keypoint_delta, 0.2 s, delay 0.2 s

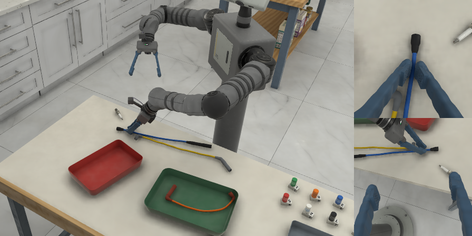R -100 978 1598, -3 67 -75, -100 5 8, 124. L -152 1150 1375, -53 84 14, 25 0 97, 6. Camera 1167, 3 61 79, 100 -6 0

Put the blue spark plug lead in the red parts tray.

R500500500 L520454525497500492501500504
